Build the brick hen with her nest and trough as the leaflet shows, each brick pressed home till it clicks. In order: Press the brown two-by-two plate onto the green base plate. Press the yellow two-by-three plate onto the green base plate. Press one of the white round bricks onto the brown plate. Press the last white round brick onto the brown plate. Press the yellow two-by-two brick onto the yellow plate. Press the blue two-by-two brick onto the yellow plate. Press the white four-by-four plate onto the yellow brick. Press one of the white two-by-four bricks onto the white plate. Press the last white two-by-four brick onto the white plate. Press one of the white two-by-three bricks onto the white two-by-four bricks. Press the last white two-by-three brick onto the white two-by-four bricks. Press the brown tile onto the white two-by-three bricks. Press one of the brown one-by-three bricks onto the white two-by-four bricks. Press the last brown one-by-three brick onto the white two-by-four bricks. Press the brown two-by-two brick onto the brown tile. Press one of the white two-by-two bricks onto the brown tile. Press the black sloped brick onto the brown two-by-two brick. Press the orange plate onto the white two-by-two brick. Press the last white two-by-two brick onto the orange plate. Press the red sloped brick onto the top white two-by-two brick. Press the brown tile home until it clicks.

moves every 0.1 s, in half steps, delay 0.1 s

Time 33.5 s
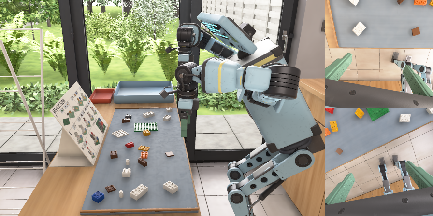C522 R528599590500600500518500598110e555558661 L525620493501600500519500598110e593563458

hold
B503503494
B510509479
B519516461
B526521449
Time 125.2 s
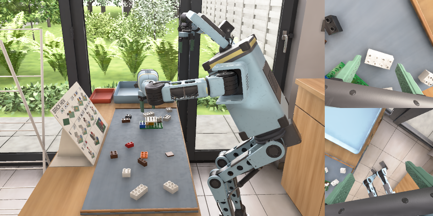C522 R541590737500600500569500572110e605569762 L479661648500600500576500565075e493610572

L499502498500504500500
L500500500
hold
hold
L506506501500502500500
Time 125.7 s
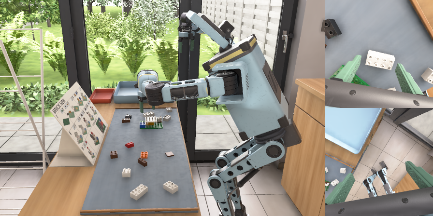C522 R541590737500600500569500572110e605569762 L479662648500600500578500562075e494610572

L510516500
L509530498500502500500
L504538499
L502528499
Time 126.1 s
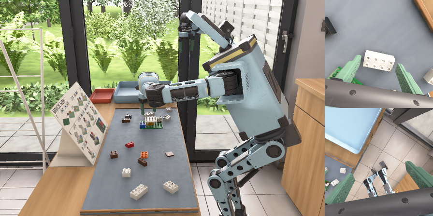C522 R541590737500600500569500572110e605569762 L481666648500600500579500561075e494612571

L500512500
L500504500
hold
L500500500500500500479
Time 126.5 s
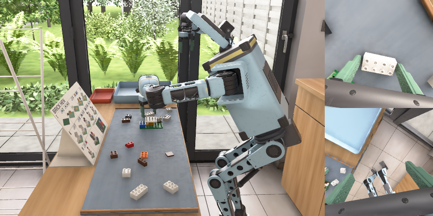C522 R541590737500600500569500572110e605569762 L481669648500600500579500561075e494614571

hold
hold
hold
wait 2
L498478501
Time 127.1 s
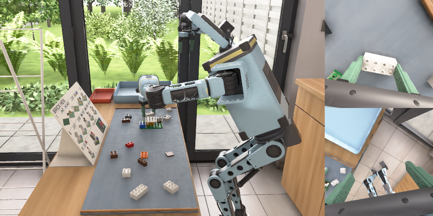C522 R541590737500600500569500572110e605569762 L481669648500600500579500561063e494614571

L500458497500498500500
L501452479500482500500e495476478
L501456460500464500500e495476460
L501456442499450498500e500482443
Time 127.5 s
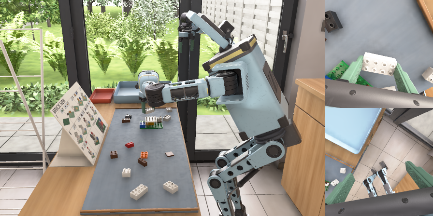C522 R541590737500600500569500572110e605569762 L481661645500600500573500568063e494611569

L502460431499442498500e503484435
L503476428499438498500
L503492428499436498500
L503502428500436500500
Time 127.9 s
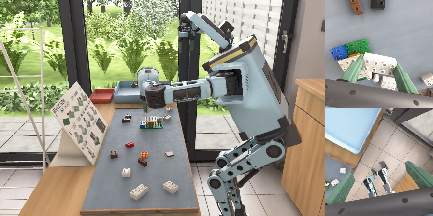C522 R541590737500600500569500572110e605569762 L481654630500600500537500593063e494608556

L504508429500440500500
L503510443499452498500
L501514460499466498500
L499510480500482500500
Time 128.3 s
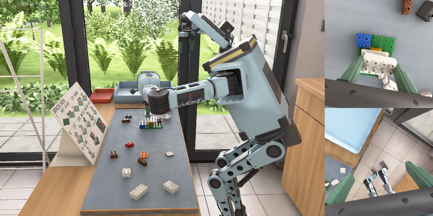C522 R541589737500600500569500572110e605569762 L482656616500600500497500600063e498609542

L501504494
hold
L500500500
hold
hold
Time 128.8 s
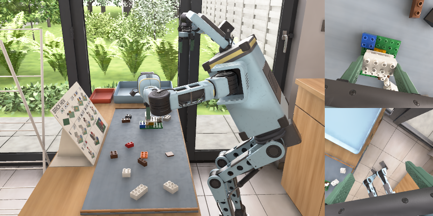C522 R541590737500600500569500572110e605569762 L482657615500600500493500600063e499610539

L500502500
L500506500498500501500
L500508500
L500508500
L500508500e498496504
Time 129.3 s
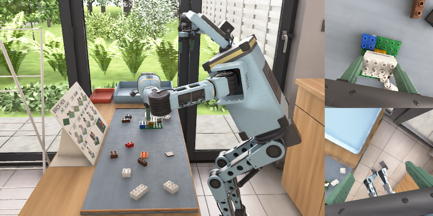C522 R541590737500600500569500572110e605569762 L481658615499600499493501600063e499610540

L500508500
L500506500
L500510500
L500514500
L500518500
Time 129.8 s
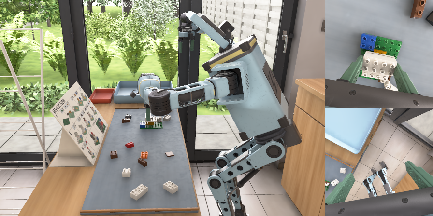C522 R541589737500600500569500572110e605569762 L482659615499600499493501600063e499610540

L500520500
L500524500
L500528500
L500528500
hold
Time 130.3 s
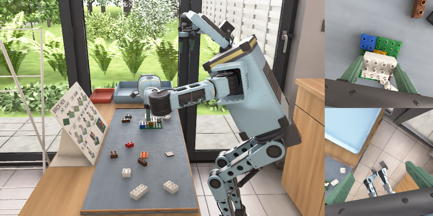C522 R541589737500600500569500572110e605569762 L481660615499600499493500600063e499610540

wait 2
L500514500
L500504500499500498510
L500500500499500498508
hold
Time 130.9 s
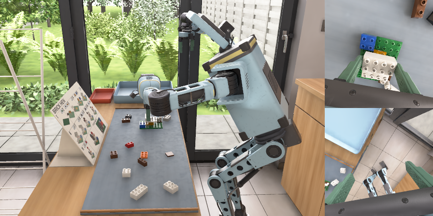C522 R541590737500600500569500572110e605569762 L481660615499600499493501600073e499610540

hold
hold
hold
L500474500
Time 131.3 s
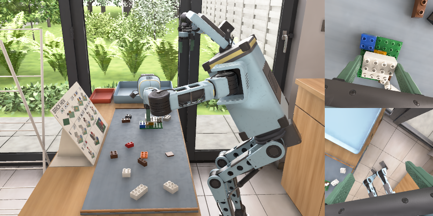C522 R541589737500600500569500572110e605569762 L481660615499600499493501600071e499610540

L499450496
L500448474500504500500
L500462446502508499504
L500472418502510499500
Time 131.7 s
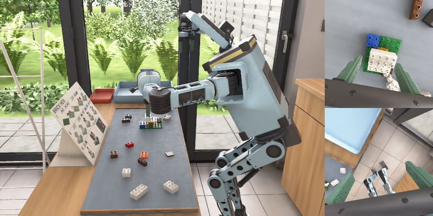C522 R541590737500600500569500572110e605569762 L481651611499600499495501600071e499607538

L500480399500512500500e545478413
L500486393500514500500
L500492393500516500500
L502496392500514500500
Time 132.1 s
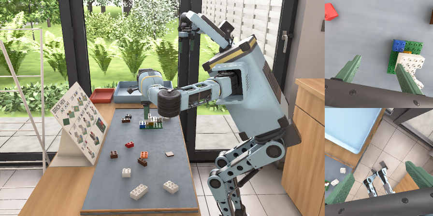C522 R541590737500600500569500572110e605569762 L481647589499600500505500600075e508603520

L500498393500514500500
L501500391499514498500
L501502391497514500500
L499504392498514501500
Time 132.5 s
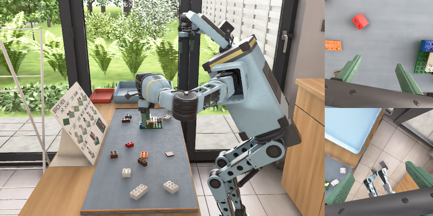C522 R541590737500600500569500572110e605569762 L481647566500600500515500599075e523600504

L499506392500514500500
L501506391500514500500
L502506389498514501500
L502506392498514501500
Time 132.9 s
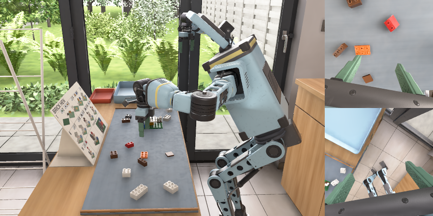C522 R541590737500600500569500572110e605569762 L481648542500600500526500597075e539596494

L501508391499514498500e555490478
L501510391499514498500
L500510393498514501500
L502512392498514501500
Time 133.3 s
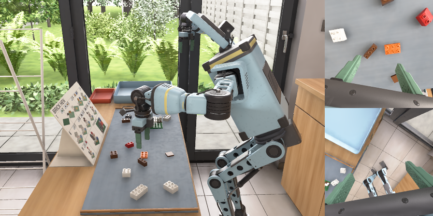C522 R541590737500600500569500572110e605569762 L481650519500600500536500593075e551593489

L502512392498514501500
L502514392499514498500
L502516392499514498500e513504497
L500518393498514501500
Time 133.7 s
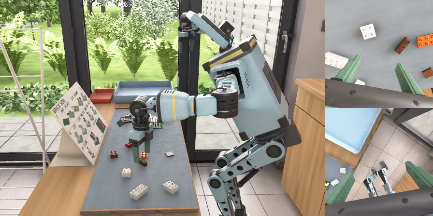C522 R541589737500600500569500572110e605569762 L481653495501600500546499589075e557591488

L502518395498514501500
L504522401497514500500
L502524411497512500500
L501528432500510500500
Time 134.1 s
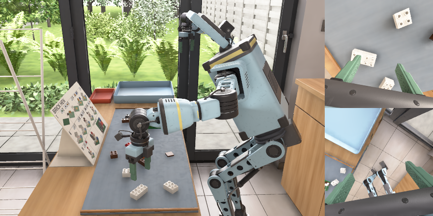C522 R541590737500600500569500572110e605569763 L481657473500600500555500584075e557592488

L500526453498506501500
L499516477
L499506493
hold
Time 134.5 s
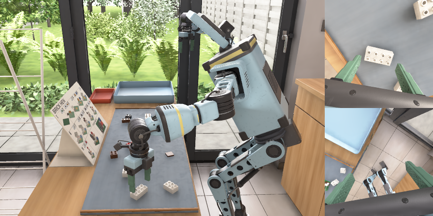C522 R541590737500600500569500572110e605569763 L481662465500600500558500582075e554593489

hold
hold
L494510502
L491520505
L493532504
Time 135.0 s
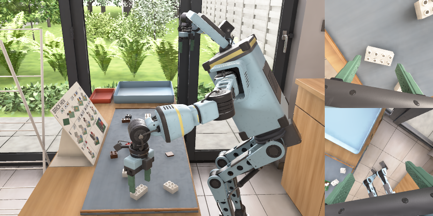C522 R541589737500600500569500572110e605569762 L481663465500600500558500582075e553593489

L498538501
L500528500
L500512500
L500504500
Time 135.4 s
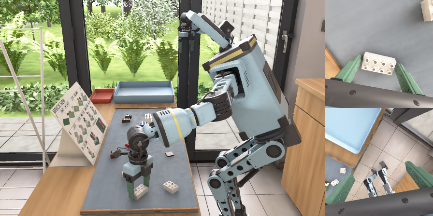C522 R541590737500600500569500572110e605569762 L480670465500600500558500582075e551594489

hold
hold
L500500500500500500479
hold
hold
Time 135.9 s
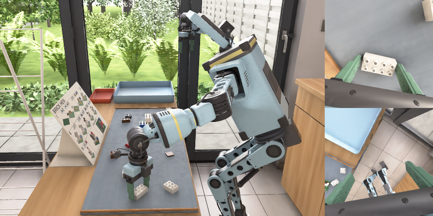C522 R541590737500600500569500572110e605569762 L480670465500600500558500582074e551595489

hold
hold
hold
L500478500
L499458506
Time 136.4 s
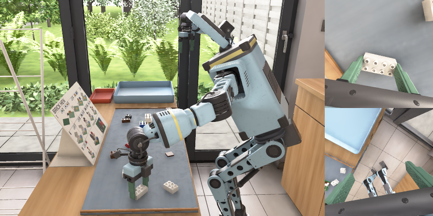C522 R541590737500600500569500572110e605569762 L480670465500600500558500582063e551595489

L502454527500496500500
L503460554502494499500e523494494
L504466580502490499500e526496494
L503470598502488499500e522496495
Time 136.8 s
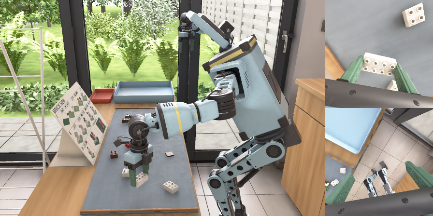C522 R541590737500600500569500572110e605569762 L480660473500600500555500584063e555593488

L505474604502486499500e520494496
L506478609502486499500e512496498
L506482609502486499500
L506484609502486499500
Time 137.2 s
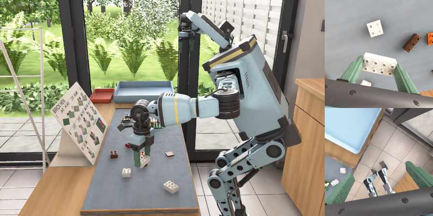C522 R541590737500600500569500572110e605569762 L482654496500600499546501589063e559592487

L505484610503486500500
L505486610503486500500
L506488611502486499500
L506488611502486499500
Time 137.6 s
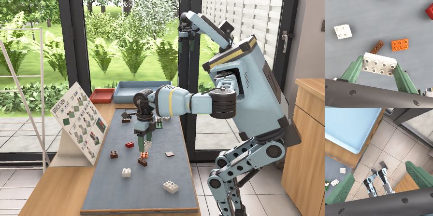C522 R541589737500600500569500572110e605569762 L484651519500600500536501593063e556592488

L506488611502486499500
L506490609502486499500
L506490609502484499500
L506492609502484499500
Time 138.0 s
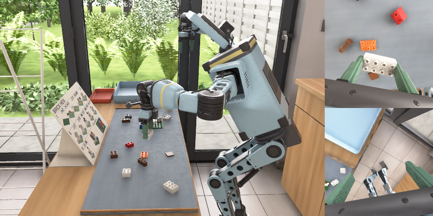C522 R541590737500600500569500572110e605569762 L486648543500600499526501597063e545594491

L508494610502486499500
L508494610502486499500e423514542
L508494610500486500500e424512549
L506494609501486502500
